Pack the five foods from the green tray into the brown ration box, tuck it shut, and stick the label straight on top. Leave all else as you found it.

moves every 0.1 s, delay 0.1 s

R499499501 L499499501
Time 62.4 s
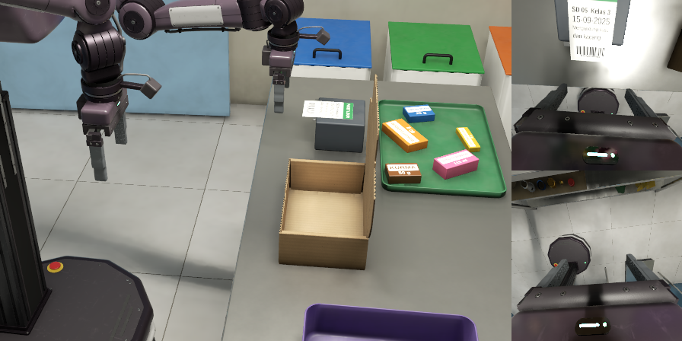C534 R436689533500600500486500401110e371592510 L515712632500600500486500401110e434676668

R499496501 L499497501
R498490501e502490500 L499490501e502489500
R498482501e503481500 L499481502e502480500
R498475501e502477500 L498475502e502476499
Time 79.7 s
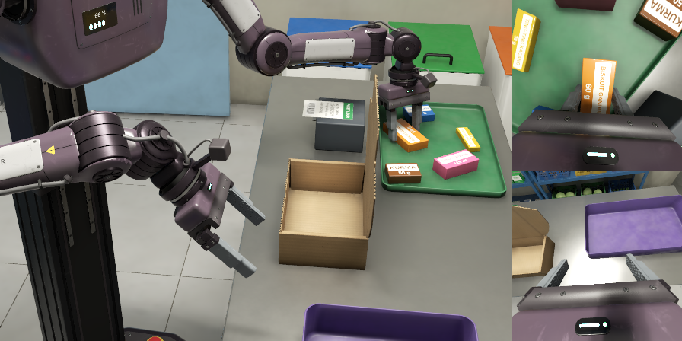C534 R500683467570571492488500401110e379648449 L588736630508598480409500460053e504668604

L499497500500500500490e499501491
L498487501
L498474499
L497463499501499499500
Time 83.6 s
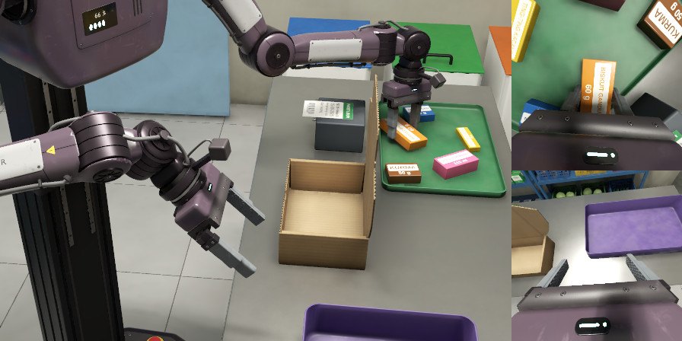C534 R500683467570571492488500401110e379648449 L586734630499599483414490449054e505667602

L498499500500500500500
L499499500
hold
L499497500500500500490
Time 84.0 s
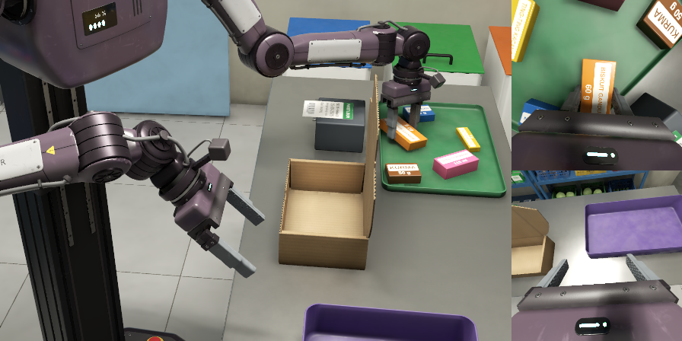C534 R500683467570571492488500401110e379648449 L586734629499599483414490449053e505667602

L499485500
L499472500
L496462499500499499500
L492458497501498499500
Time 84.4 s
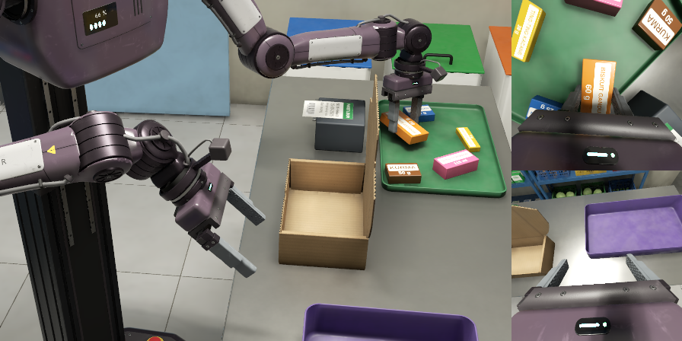C534 R500683467570571492488500401110e379648449 L586728630499599484414491449053e505668601

L483464492503496498500
L472474488504494497500
L459486482506491496500
L450494478508488494500
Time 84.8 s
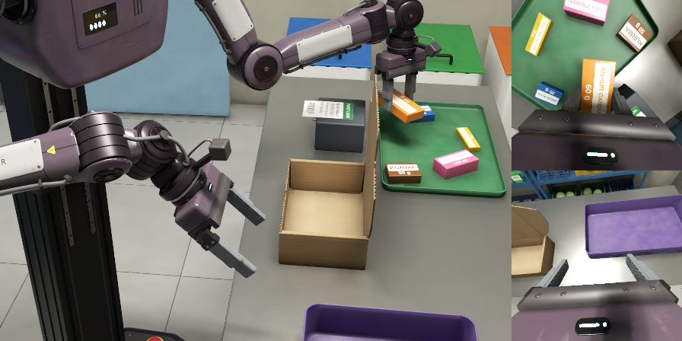C534 R500683467570571492488500401110e379648449 L579713626504599488418496444053e497672594

L446498475509487494500
L446500474509487494500
L451501470507487494500
L458501465505487495500
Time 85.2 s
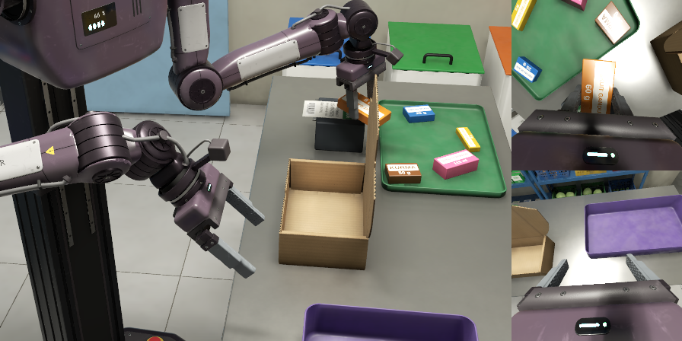C534 R500683466570571492488500401110e379648449 L554711614515599505432514428053e457677591

L467501459502487496500
L474501453499487497500
L481502445496487499500
L486503440494488499500
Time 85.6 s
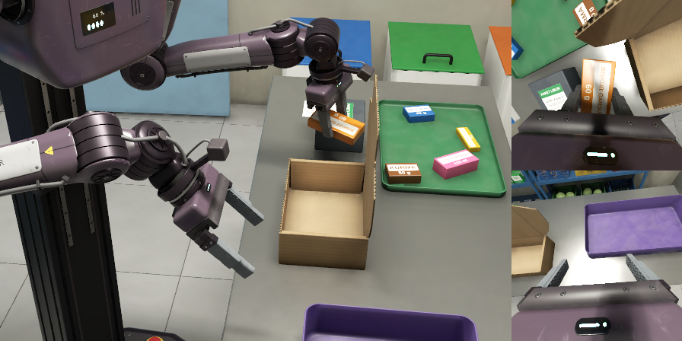C534 R500683467570571492488500401110e379648449 L541711594519597511449520416053e444673609

L490502438493488499500
L492502437493487499500
L492502437493487500500
L492501437492488499500
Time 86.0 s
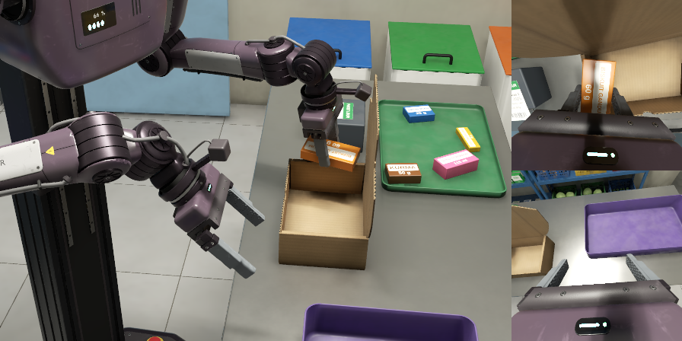C534 R500683466570571492488500401110e379648449 L538712570520598507465513407053e452673616

L492501436492488499500
L492501439493488499500
L494501452495491499500
L496501468496494500500
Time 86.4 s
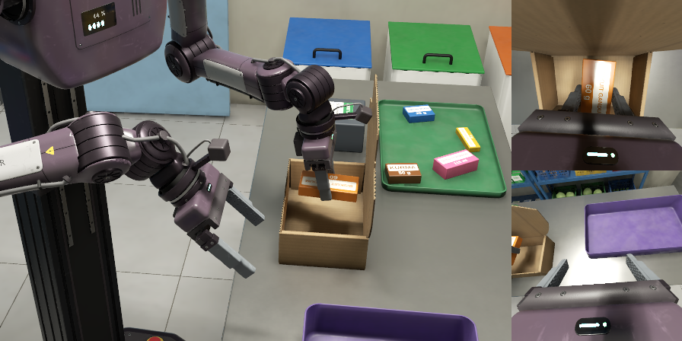C534 R500683466570571492488500401110e379648449 L534713541520598500483503401053e468676612

L498500484
L499499496499499500500
hold
L500500502
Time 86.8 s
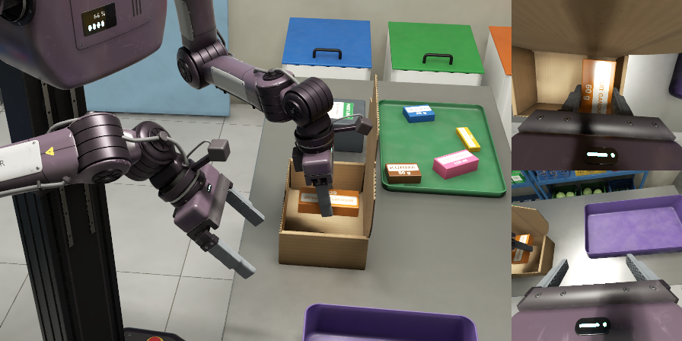C534 R500683466570571492488500401110e379648449 L534713532521598498489500401053e473676608

hold
hold
L500500501
L500500502
L500500502
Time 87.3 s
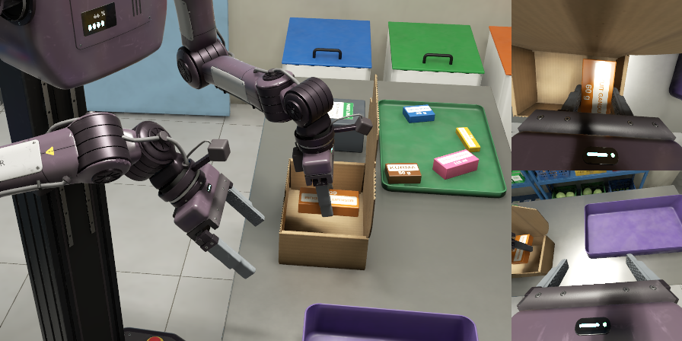C534 R500683466570571492488500401110e379648449 L534713533521598498489500401053e473676608

hold
hold
L500519501
L500540500
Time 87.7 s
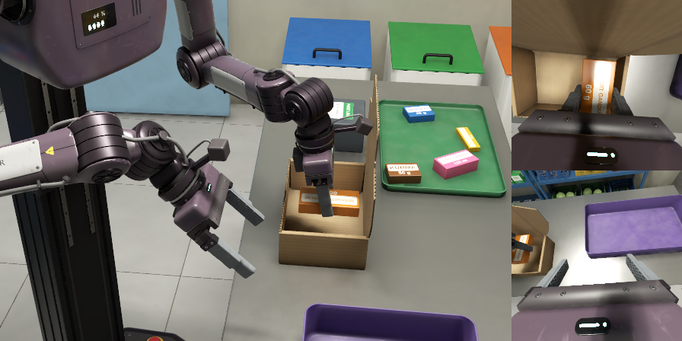C534 R500683466570571492488500401110e379648449 L534714533521598497489500401053e473676608

L500547500
L500542501
L499529501
L499514501499500499511
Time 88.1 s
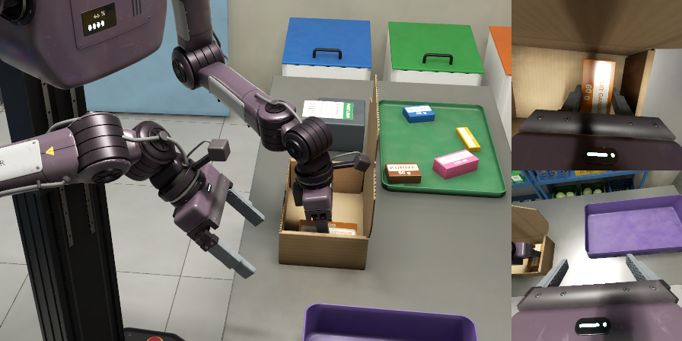C534 R500683466570571492488500401110e379648449 L534735533520598498489500401053e470677607

L499504501
L499501501500500500500
hold
hold
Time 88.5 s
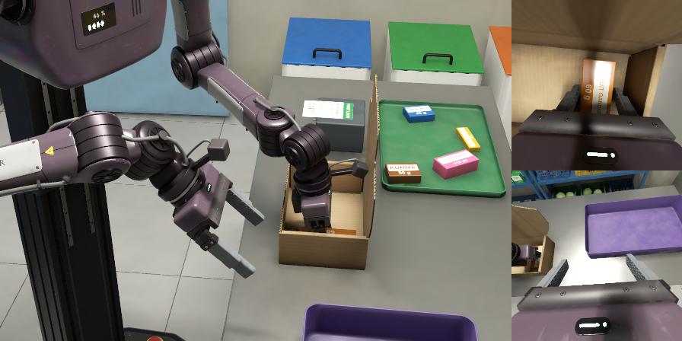C534 R500683466570571492488500401110e379648449 L534736533521598498489500401064e470677607

hold
hold
hold
L499498501
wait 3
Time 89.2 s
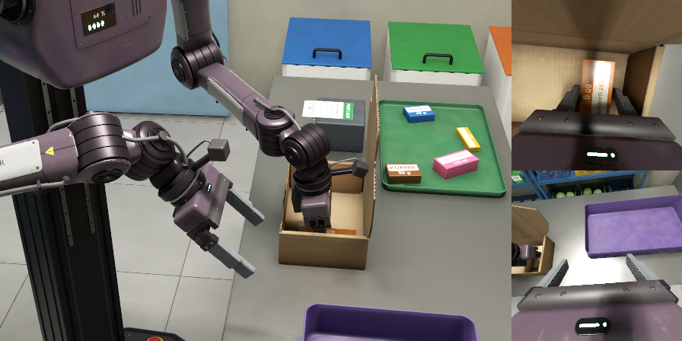C534 R500683466570571492488500401110e379648449 L534736533521598497489500401064e470677607

L500487501
L500473502
L500464505
L500462510501501500506
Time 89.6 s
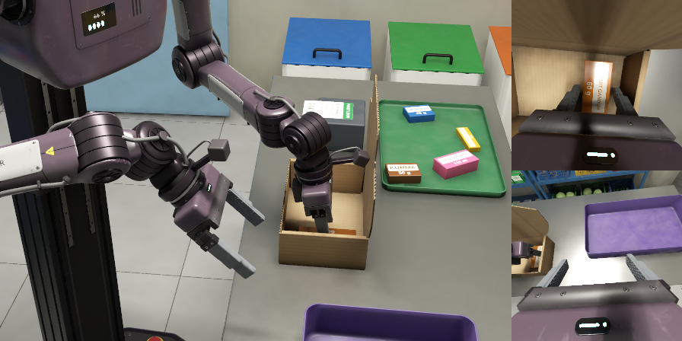C534 R500683466570571492488500401110e379648449 L534726533521598497489500401064e470676609

L502468524502501501500
L504479539503502501513
L505488552504503501500
L507494561505504501516
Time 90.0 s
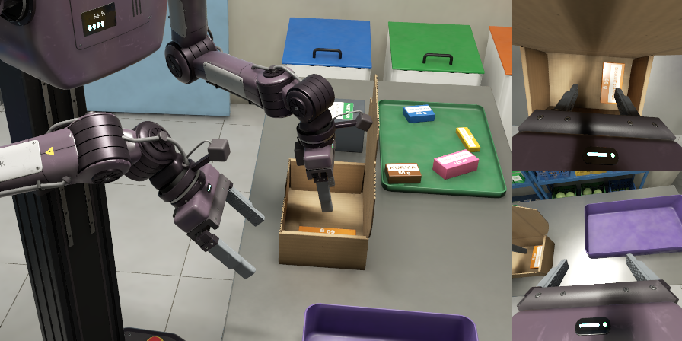C534 R500683466570571492488500401110e379648449 L535716546520598500486503401075e467675612

L507497564505504501500
L507497564505503500507
L507497564506503500500
L507497563506504501507
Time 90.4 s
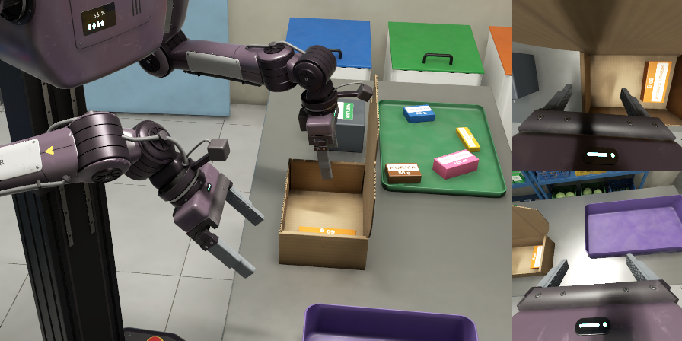C534 R500683467570571492488500401110e379648449 L538714574519598506481510402091e451673615

L508497564505504501500
L509496563505504501508
L513497555504505500500
L518499546503507500500
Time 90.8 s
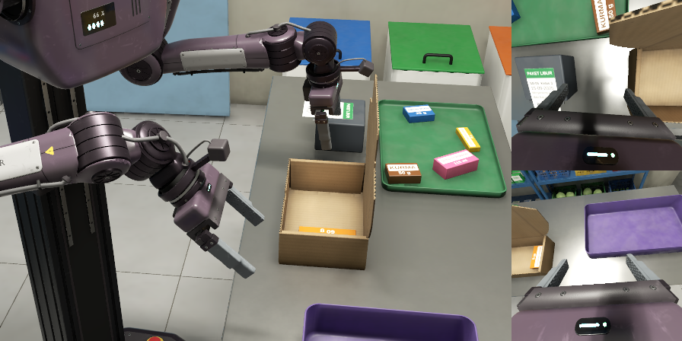C534 R500683466570571492488500401110e379648449 L542712601518598512474516405106e443673605

L527501533502510501500
L536502520500513501500
L545503505498516501500
L552505493496518501500
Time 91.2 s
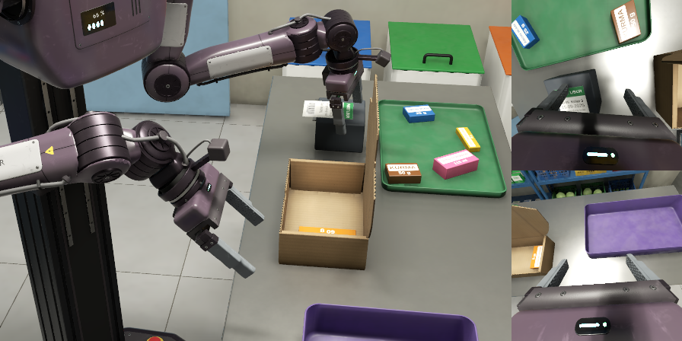C534 R500683467570571492488500401110e379648449 L555713614518598509458516411106e455677595

L556505485495519501500
L558505481495520501500
L559505480495521501500
L559505480494521501500
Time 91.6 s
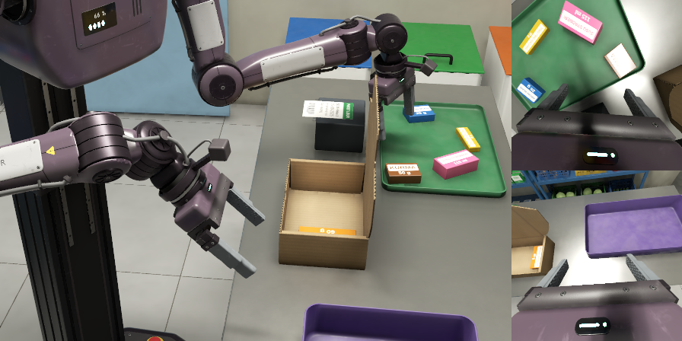C534 R500683467570571492488500401110e379648449 L580716607516599497432509427106e481677590

L559504479494521501500
L556504480494521501500
L542503485495516501500
L526501490497510500500
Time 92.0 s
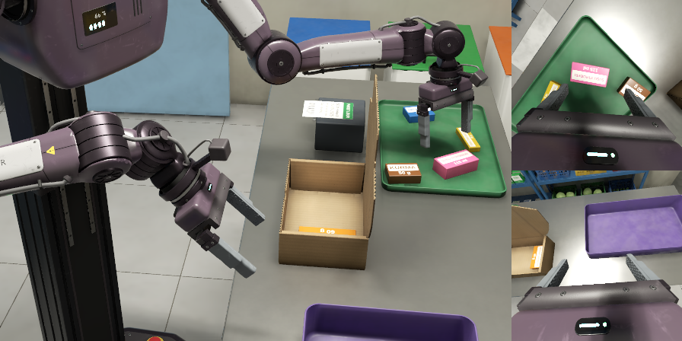C534 R500683467570571492488500401110e379648449 L607719599509598482412500453106e513662593

L511499495
L502498498
hold
L499498499
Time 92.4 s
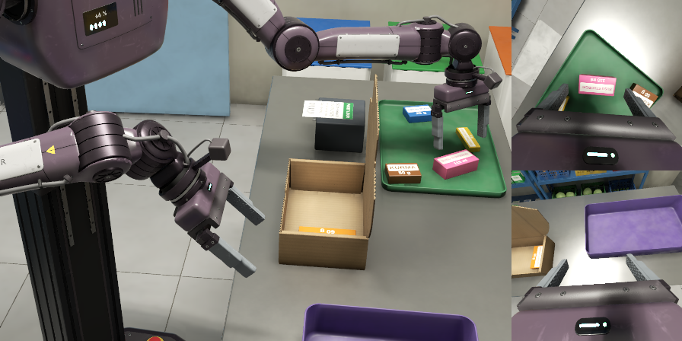C534 R500683467570571492488500401110e378648449 L611719597509598481410500457106e517659594

L499501500
L498514500
L497527501
L497529501
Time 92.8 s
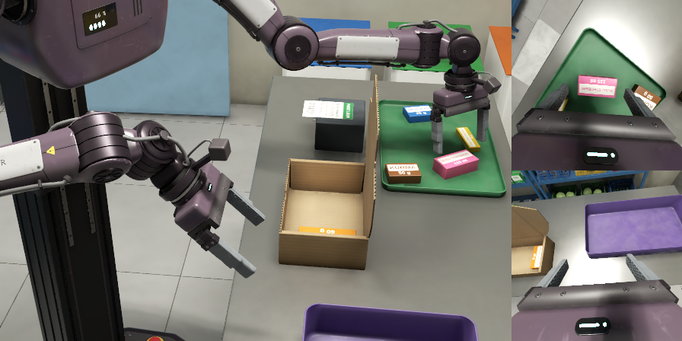C534 R500683467570571492488500401110e379648449 L610726597509598481410500456106e517659595

L498523500
L498515500
L498508499
L498503500
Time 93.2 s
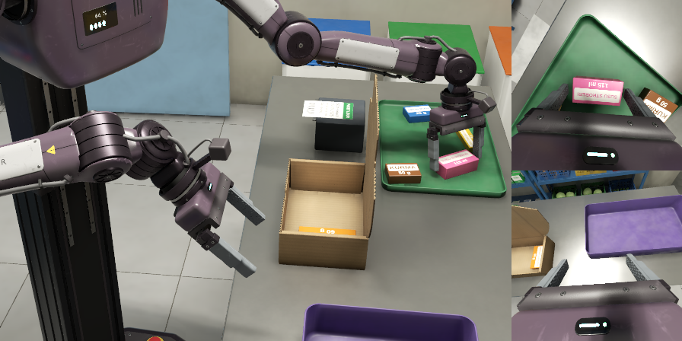C534 R500683467570571492488500401110e379648449 L610734598509598481410500456106e518658597

hold
L498498500
L498498500500500500478
hold
hold
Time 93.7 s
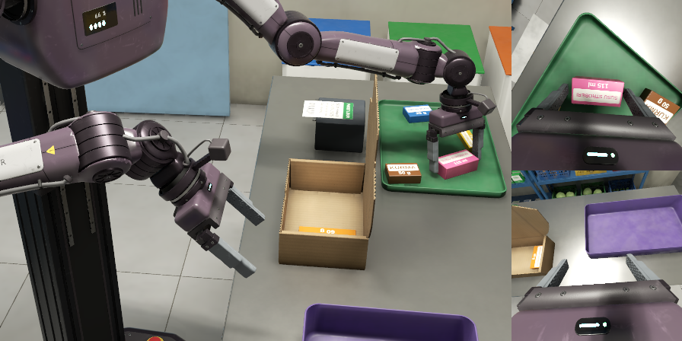C534 R500683467570571492488500401110e379648449 L610734598509598481410500456106e518658597

hold
hold
L499498499500500499494
hold
